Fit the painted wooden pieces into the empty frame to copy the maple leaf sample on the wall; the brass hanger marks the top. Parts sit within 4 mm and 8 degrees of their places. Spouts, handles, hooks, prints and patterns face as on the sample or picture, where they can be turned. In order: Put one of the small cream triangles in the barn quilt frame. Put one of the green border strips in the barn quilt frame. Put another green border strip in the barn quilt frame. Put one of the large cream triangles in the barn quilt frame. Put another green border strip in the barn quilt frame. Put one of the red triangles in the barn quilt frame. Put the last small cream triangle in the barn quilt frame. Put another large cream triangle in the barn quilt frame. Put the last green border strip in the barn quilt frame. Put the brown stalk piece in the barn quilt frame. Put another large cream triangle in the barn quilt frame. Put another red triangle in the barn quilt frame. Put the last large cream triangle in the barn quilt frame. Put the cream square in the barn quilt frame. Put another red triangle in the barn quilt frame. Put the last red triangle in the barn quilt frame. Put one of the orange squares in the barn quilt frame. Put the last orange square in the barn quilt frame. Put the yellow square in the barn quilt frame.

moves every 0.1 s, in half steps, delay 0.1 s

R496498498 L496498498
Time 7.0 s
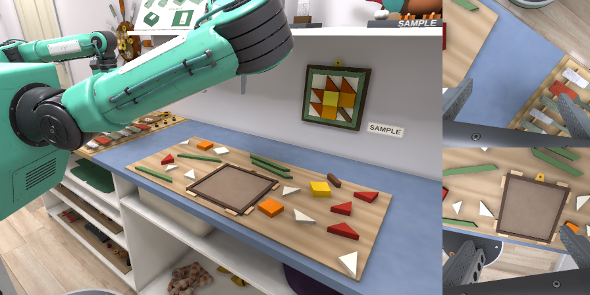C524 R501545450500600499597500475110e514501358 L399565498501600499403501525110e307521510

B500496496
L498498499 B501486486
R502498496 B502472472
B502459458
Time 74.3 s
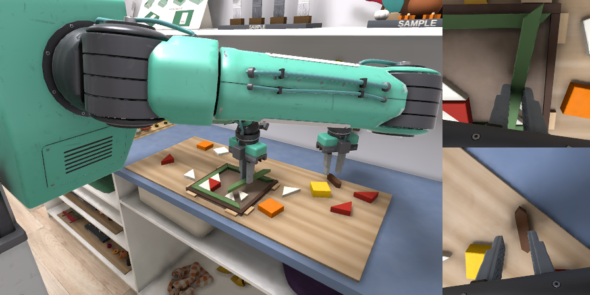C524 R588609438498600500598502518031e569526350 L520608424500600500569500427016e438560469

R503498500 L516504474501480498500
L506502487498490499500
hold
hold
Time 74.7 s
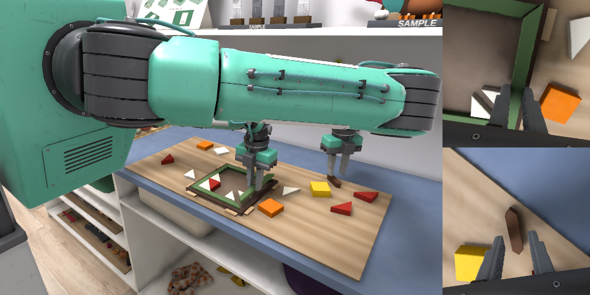C524 R590610438499600500598501519031e569527351 L524609417500600499579500439016e442561462

hold
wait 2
R496496499
R494496501 L496498502
hold
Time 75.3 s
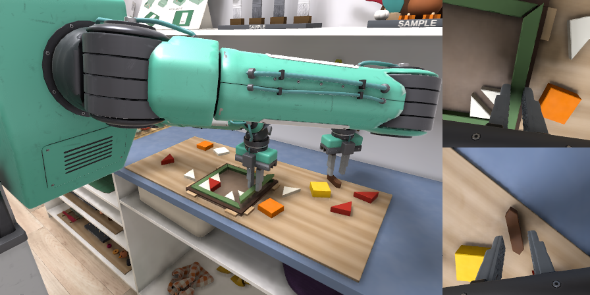C524 R590610438499600500598501518031e569527351 L524609417500600499579500439016e442561463

hold
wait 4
R496502499 L497500500
R496508499 L496504499
R496516499 L496510499
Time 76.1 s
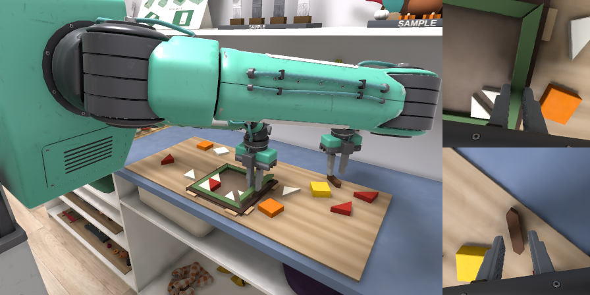C524 R589610438499600500598501519031e569527351 L524610417500600499579499439016e442561463

R497518500 L497514500e499512492
R498516499 L500516500
R498510499 L498516499
R498504499 L497510498
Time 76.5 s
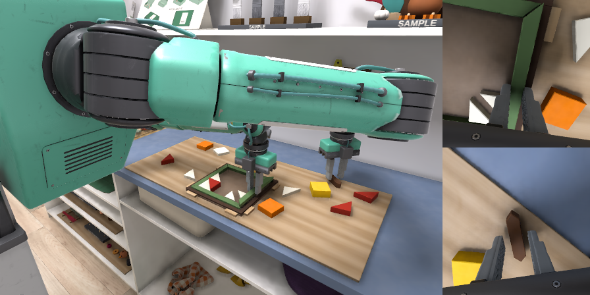C524 R589614438499600500598501519031e568529352 L524613418500600499579500439016e441563462

R497502500 L497506498
L498502499
hold
L497500500
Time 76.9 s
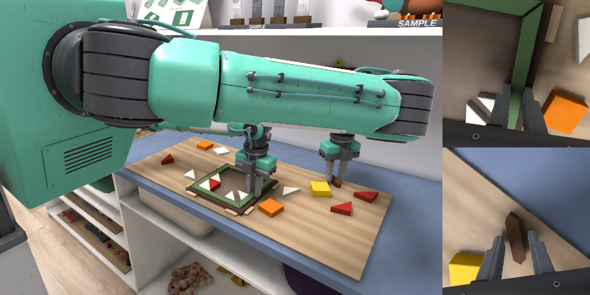C524 R589615438499600500598501518031e568530352 L524615417500600499579500439016e441564461

hold
hold
hold
R496496499500500500478 L498498499500498500510
L498498499500498500506
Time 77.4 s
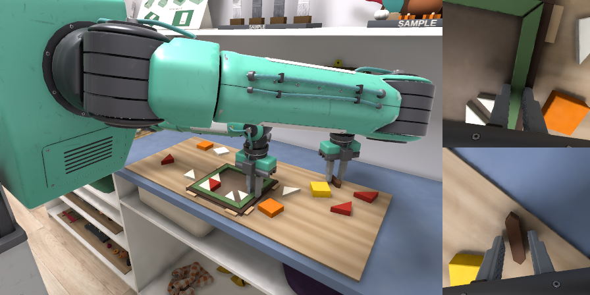C524 R589615438499600500598501519031e568529352 L524615417500600499579500439016e441564461

hold
hold
R498492499 L497492500
R498484499 L497484500
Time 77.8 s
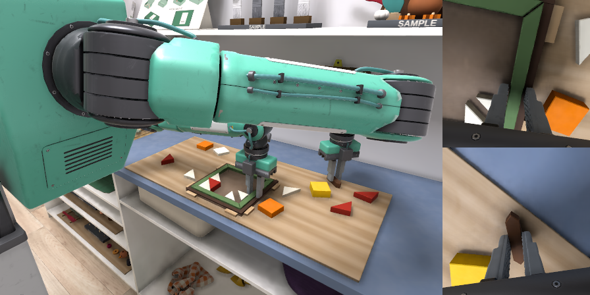C524 R589615438499600500598501519016e568529352 L524615417500600499580500440022e441564461

R498472499e502486504 L497474500
R497460500e503480502 L497466500
R497454500 L490464503500496500500
R496460499 L480468509500490500500
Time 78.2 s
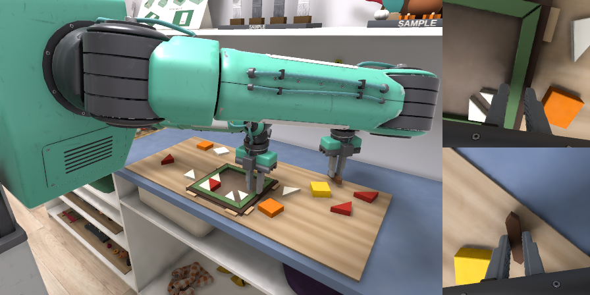C524 R589609438499600500598501519016e569526351 L524610417500600499580499440022e442562463

R490470497 L463478521501480498528
R475484493 L444490535501472498500
R452494487498502499500 L428498545500468500500
R428498481 L420498549500466500500e437504560
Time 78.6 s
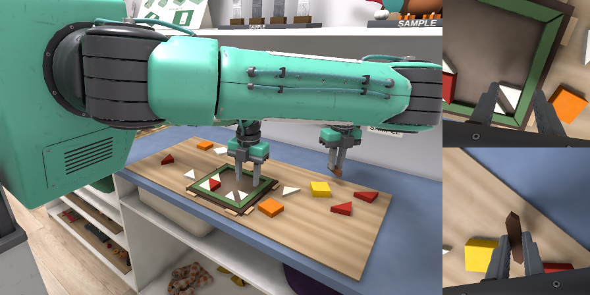C524 R586605437499600500598501518016e570524348 L515606423501600500588499453050e433565470

R409498473499502502500 L414498549499466502500e432498563
R397498469 L416498551500466500500e429490564
R393498468499502502500 L414502549502466501500e426488561
R388498470500502500500 L416502551502466501500e422494553
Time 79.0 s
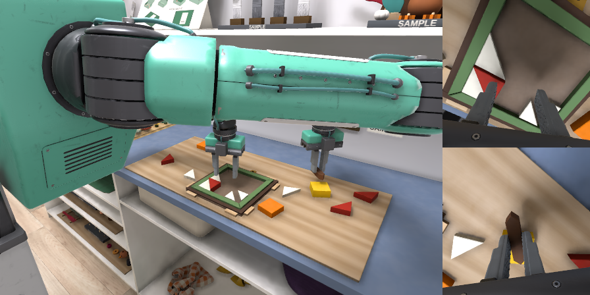C524 R567605432499600499599501517016e570523341 L498606433501600500597499476050e418563484

R390500471500502500500 L416506551499468502500
R391500470 L417510549499468502500
R391500470499502502500e499504504 L423514546500466500500
R390500468e498504512 L429518541500466500500
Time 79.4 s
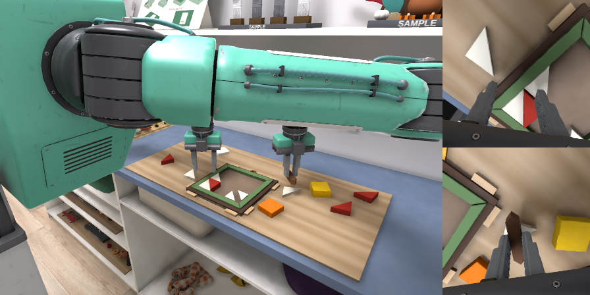C524 R545605425500600499599500516016e570524339 L482608444500600500600500500050e400566491

R391502470500502500500e499508514 L443518534500470500500
R391506470e498518519 L460514524500478500500
R399508473500502503500e495516529 L477510513500486500500
R408508475499502502500e495518532
